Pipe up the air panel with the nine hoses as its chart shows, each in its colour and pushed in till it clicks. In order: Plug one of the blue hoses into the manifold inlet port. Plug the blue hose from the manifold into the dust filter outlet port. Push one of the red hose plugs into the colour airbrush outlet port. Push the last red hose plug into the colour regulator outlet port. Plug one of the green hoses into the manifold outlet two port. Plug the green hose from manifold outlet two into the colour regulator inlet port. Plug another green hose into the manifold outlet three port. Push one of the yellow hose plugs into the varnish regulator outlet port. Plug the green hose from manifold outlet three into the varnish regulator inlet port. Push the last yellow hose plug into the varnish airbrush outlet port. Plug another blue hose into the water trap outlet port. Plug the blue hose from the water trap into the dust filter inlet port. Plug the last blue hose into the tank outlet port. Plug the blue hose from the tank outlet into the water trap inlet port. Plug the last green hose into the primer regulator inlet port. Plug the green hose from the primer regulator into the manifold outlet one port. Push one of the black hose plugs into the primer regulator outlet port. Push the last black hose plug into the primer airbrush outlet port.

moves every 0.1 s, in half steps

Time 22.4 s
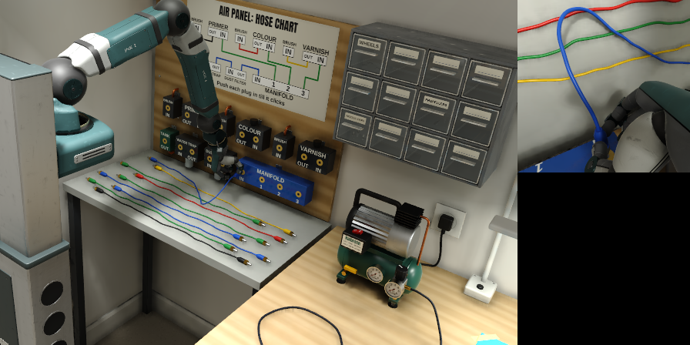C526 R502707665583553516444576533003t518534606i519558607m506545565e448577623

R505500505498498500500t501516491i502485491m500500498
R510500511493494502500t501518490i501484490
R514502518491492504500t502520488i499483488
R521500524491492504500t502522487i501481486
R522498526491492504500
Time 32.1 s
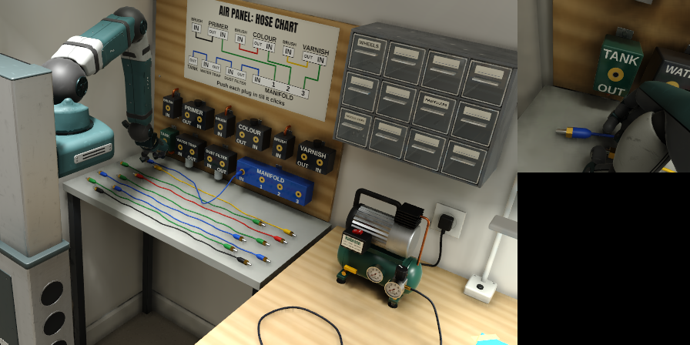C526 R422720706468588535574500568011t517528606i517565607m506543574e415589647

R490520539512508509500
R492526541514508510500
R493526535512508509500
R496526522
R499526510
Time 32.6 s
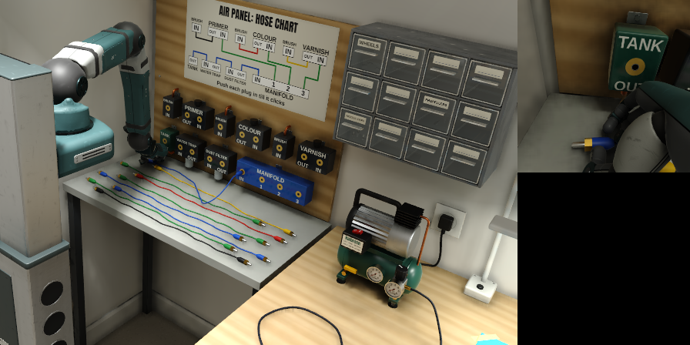C526 R420727715464582545578500563011t517528606i518565607m506543574e413600650

R500516502i500501500
hold
Rt500505501i501496501
hold
Ri500495500
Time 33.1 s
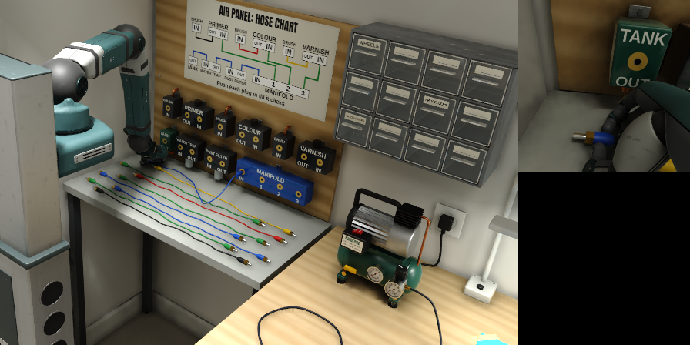C526 R420728715464582545578500563007t518531607i518563608m506543574e413602650

Rt499502500i500495500
Ri500495500
R500504500t499499499i500498499
Rt500503498i501495498m500500498
Rt500507496i501493496m500500497
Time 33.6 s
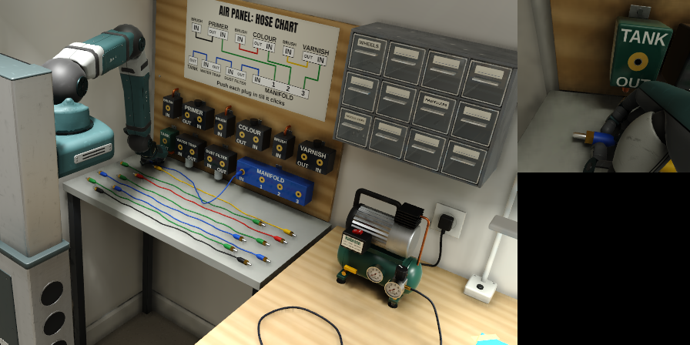C526 R420728715464582545578500563004t518532606i518558607m506543573e413602650

Ri501493497m500500497
Rt500507497i501493497m500500497
Rm500500497
Rm500500497
Rm500500497
R499498498
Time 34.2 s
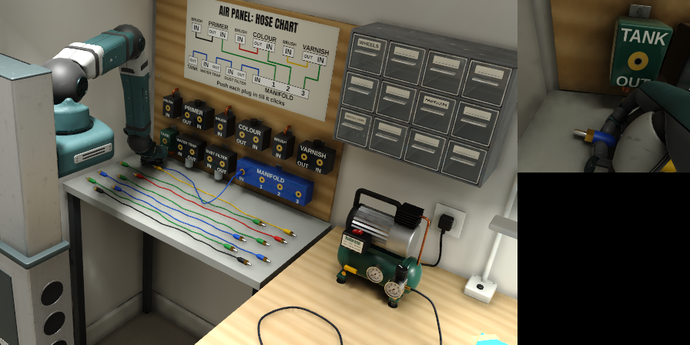C526 R420729715464582545578500563002t518534606i518558607m506543568e413602650

R493474488500500502500m500500497
R490448473499502504500t500505498i501494498m500500497
R498440452496508509500t500504498i501495498
R511446435492518516500t500505497i501494497m500501498
R529464427488528522500t500506497
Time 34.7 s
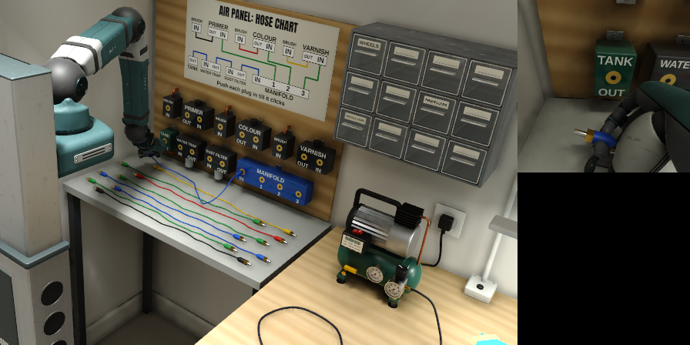C526 R420717705462581545582507557002t518534606i518558608m507544564e414588647

R545482427485536527500i501493496m500501499
R556492434484540529500m500501499
R561492439485542527500
R566492445485544527500
R569492449485544525500
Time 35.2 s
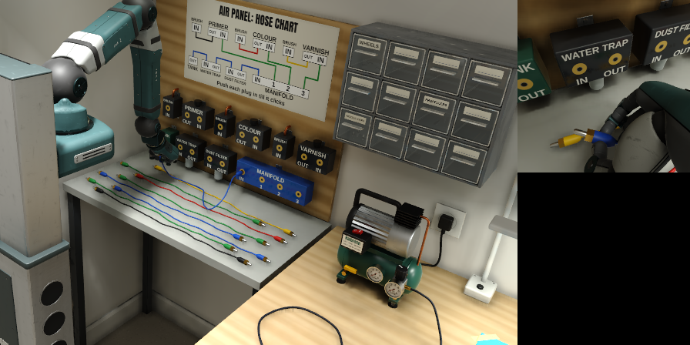C526 R434713688459577550591535521003t518534606i518558607m506545563e424578640

R570492452486544523500
R570492452486544523500
R568492451486544523500
R570490454488546522500
R571492456488546522500
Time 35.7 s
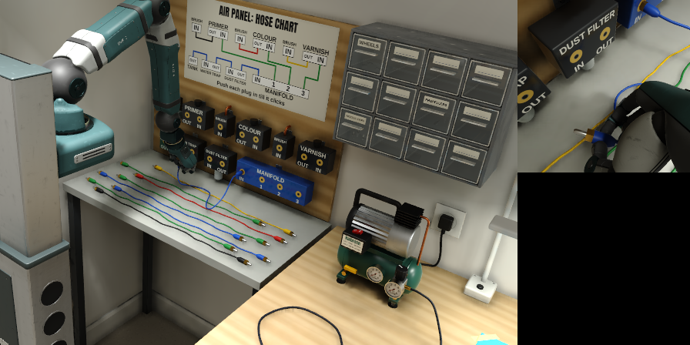C526 R452711676465574557581555478003t518534606i518558607m506545562e434572631

R572492459488546522500
R575492464489546520500
R577492472489542518500
R570494493490532514500
R559498513493522511500
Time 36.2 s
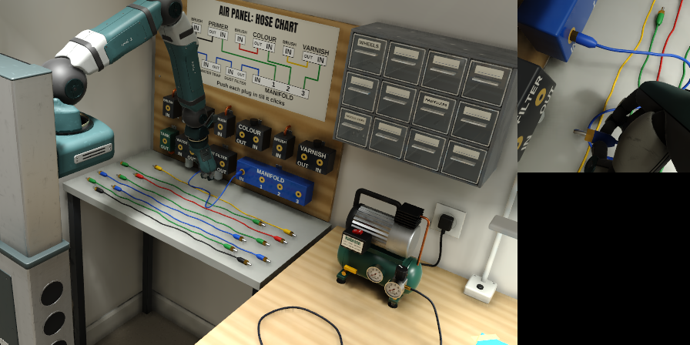C526 R470709668476575561556563446003t518534606i518558607m506545562e443571624

R545502526
R533504531498502501500
R518502519
hold
Rt500505497i501494497
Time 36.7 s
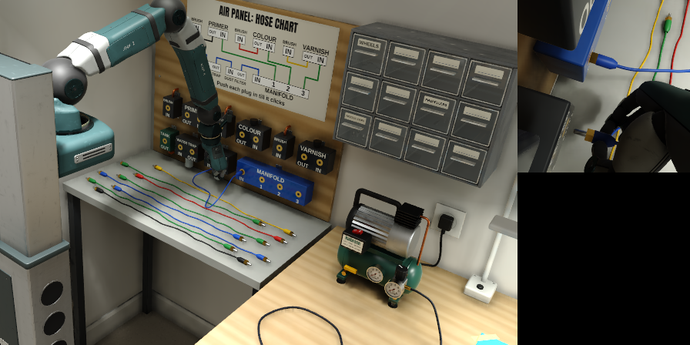C526 R479709674477576561550563440003t518534606i518557607m506545562e445575625

R500500500t500503499i501497499
R501500502502500499500t500502499m500500501
R505498505503502497500m500499502
R508496510505502495500
R508498510
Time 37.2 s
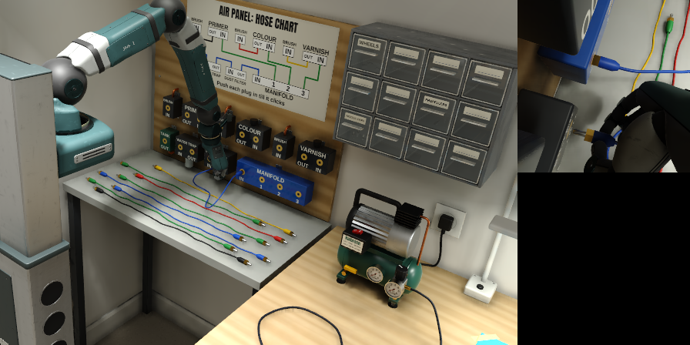C526 R480709675478575562550563441003t519534606i519558608m506545564e445575625

R506500508
R503500505
hold
hold
hold
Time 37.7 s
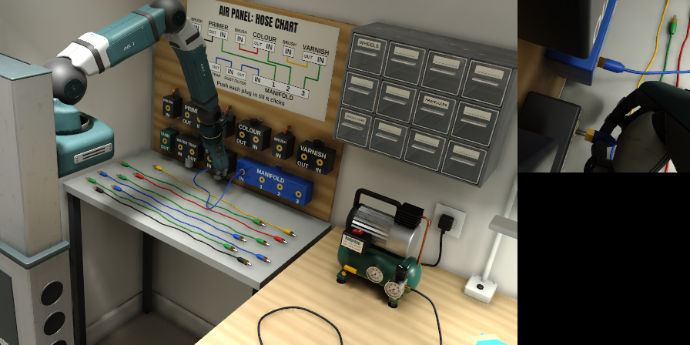C526 R481709676479575563551564442003t519534606i519558608m506544564e445576625

R501498502498500501500t499503498i500495497m500500501
R503498503495498503500t500506497i501492496
R503500503t501510495i502489494
R503500503500498500500i502490494m500501499
Rt501512494i502489493m500501498
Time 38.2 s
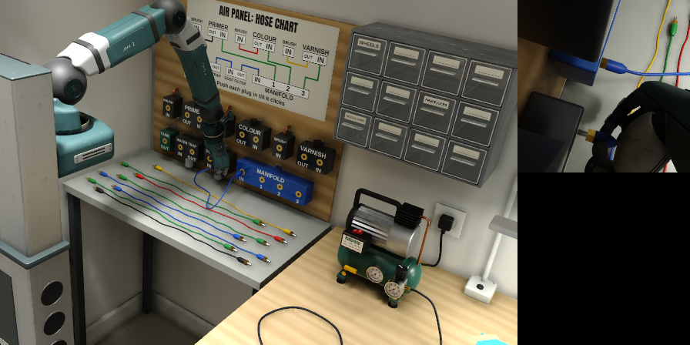C526 R482709677477575562551563441002t518534606i519557607m506544565e445576625

R503500505t502514493i503487492
R507500512500498498500t502516491i503486491
R513498520500496498500t503518490i504484490
R516498525503496497500t503519489i504482489
R518498527503496497500t504520488i504481488
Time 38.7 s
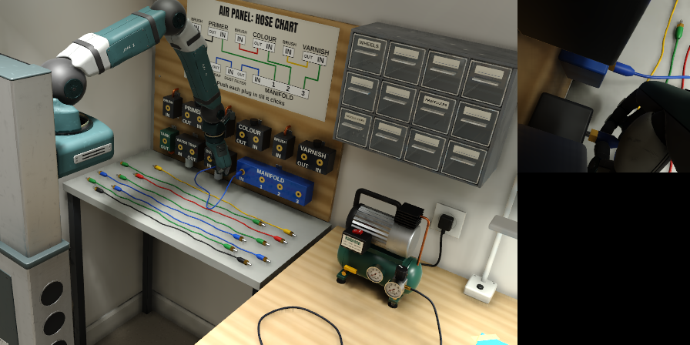C526 R483709678477575561552563442001t516535605i519557607m506545563e445577626

R515498522
R512496519t506519489
hold
hold
R503498505
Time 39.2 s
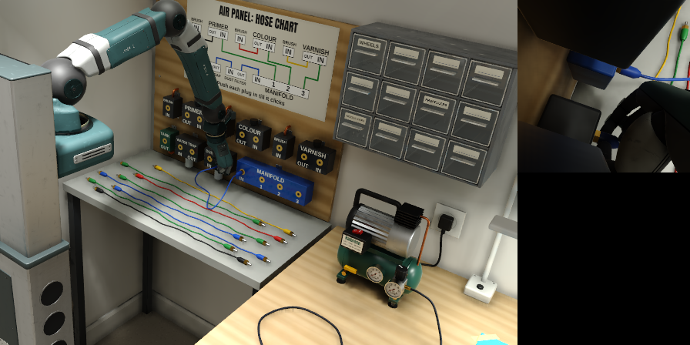C526 R484709680477575562553563443000t515536605i519557607m506545563e445578626

R499500498t504514492i503485491
Rt501505498i501494498
R500500500500500500500t499499500i500501500
Rt499497501i499503500
Rt499495501i499504499
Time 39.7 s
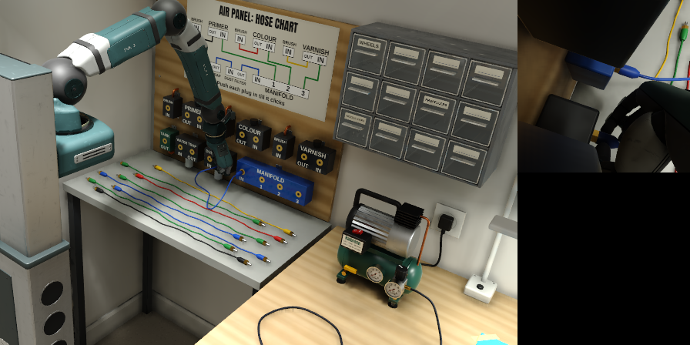C526 R484709680477575562554563444004t514533606i518560607m506545563e445577626

hold
Rt500498499i500502500
Rt502500499i500502500m500499504
Rt503500500i500502501m500498507
Rm500498508
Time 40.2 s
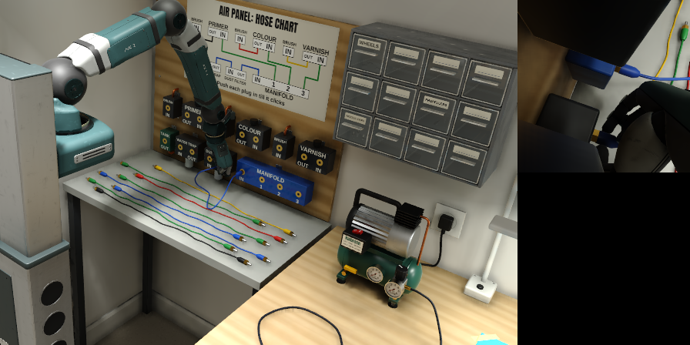C526 R483709680477575562554563444008t516530606i518564607m506543568e445578626

Rm500500506
Rm500500504
hold
R499496496t500498500i499502500m500500502
R503482482500502500500t501498500
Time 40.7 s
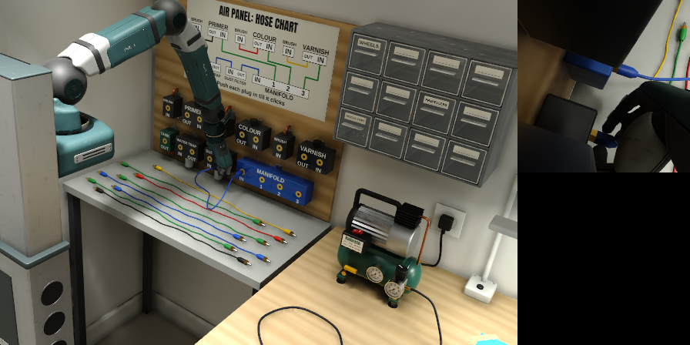C526 R483708679477575562554563444010t517529606i517565608m507543574e445577626

R501466465500504500500
R477466445500500498500
R450476436501492494500
R433490456503474488500
R427504486504458484500
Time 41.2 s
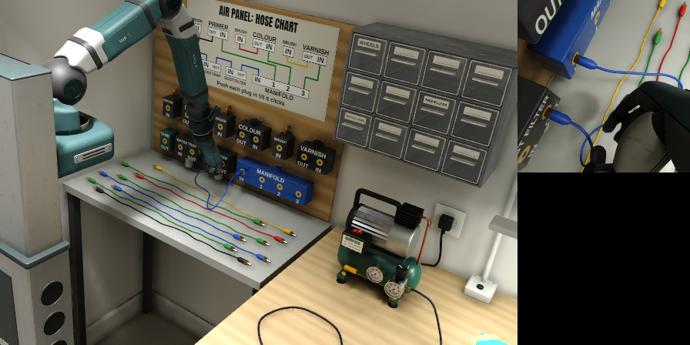C526 R474702667476575562561561449012t518528606i517566608m507543574e442565621

R431510503503450480500
R435510512503448480500
R436510515503450480500
R436510517504450478500
R437510519504450478500
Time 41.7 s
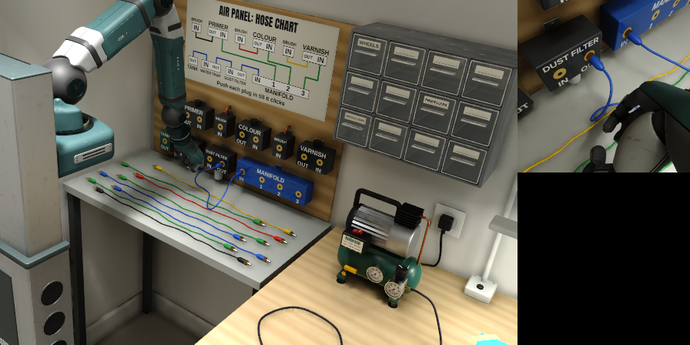C526 R455705669463580548589545492012t518528606i517566608m507543574e436565626

R437510519504452478500
R439510520504452476500
R439510520504452476500
R437510519504452476500
R436512517504452474500
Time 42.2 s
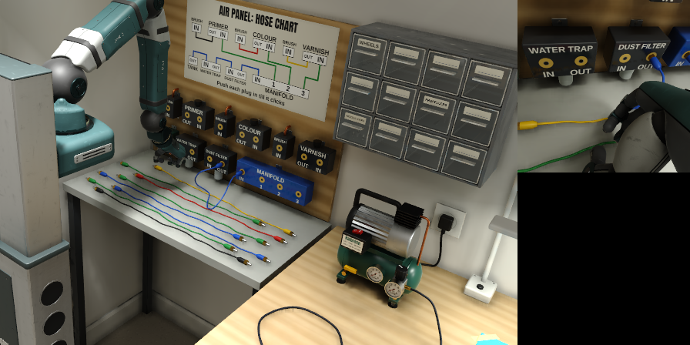C526 R440708673463587534591526532012t518528606i517566608m507543574e428569633

R436512517506454475500
R436514517506454475500
R438522515504456474500
R445532513506460477500
R461542509504474484500
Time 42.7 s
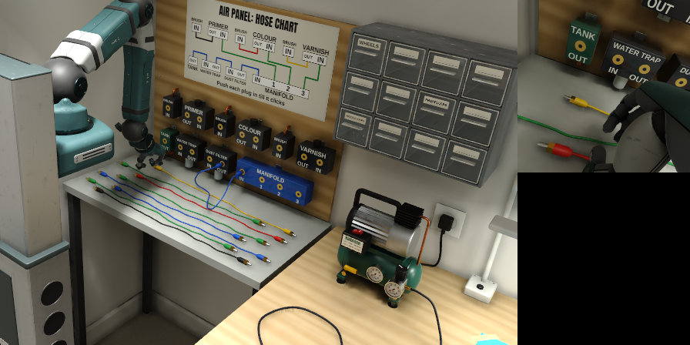C526 R424715676474594524571502570012t518528606i517566608m507543574e420577641

R479546503501488494500
R491530502500496498500
hold
hold
hold
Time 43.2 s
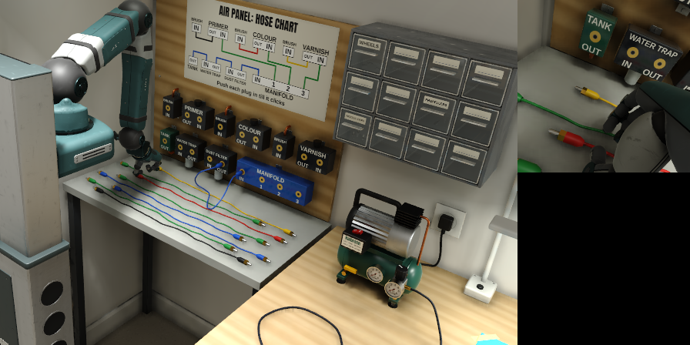C526 R422720677475594524569500572012t518528606i517566608m507543574e419584644

R489512512500498500500
R480524524500494500500
R477526525500494500500
R480526522502494500500
R488524514
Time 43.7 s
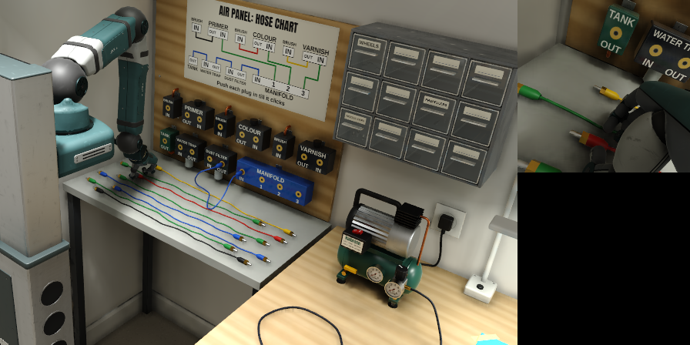C526 R417726682474594523565500576012t518528606i517566608m507543574e415589647

R495524505
R498514501
hold
Ri500499500
Rt500505500i501495500
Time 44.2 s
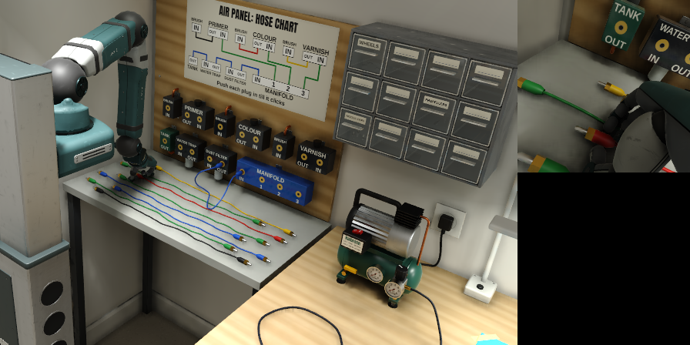C526 R417729682474594523565500576012t518528606i517566608m507543574e415592648

hold
Ri501495500
Ri500495500
Ri500495500
Rt500501500i500495500
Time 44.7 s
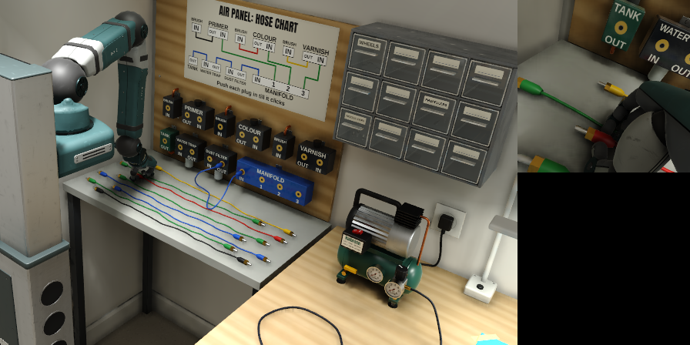C526 R417729682474594523565500576004t518533606i518560608m507543574e415592648

Rt500499500i500499500
Rt500503499i501496498m500500498
Rt500506497i501493496m500500497
Rt501507497m500500497
Ri501493497m500500497
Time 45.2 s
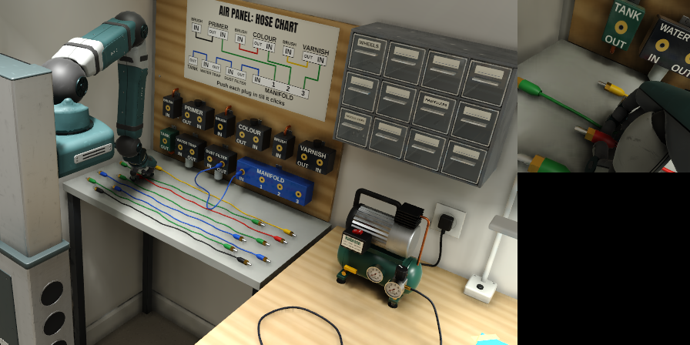C526 R417729682474594523565500576002t518534606i518558607m507543571e415592648

Rm500500497
Rm500500497
Rt500506497m500500497
hold
Rm500500497
